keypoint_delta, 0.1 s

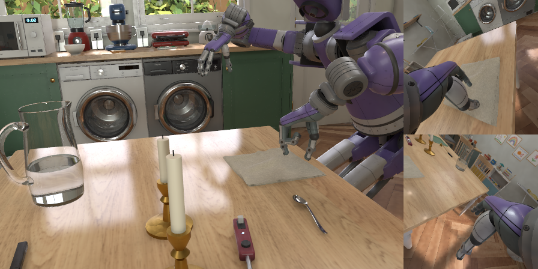R 50 187 1367, 0 100 0, -81 0 -59, 96, tips 15 -12 123, 21 106 124, 4 106 125, -13 107 122. L 221 326 858, -2 100 2, 79 3 -61, 26, tips 15 -18 125, 15 -75 126, 6 -44 74, -10 -40 66. Camera 375, -1 30 95, 100 4 0

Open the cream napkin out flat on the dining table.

R500500500 L501501498497500504504500498t500500500i500500500m500500500r500500500
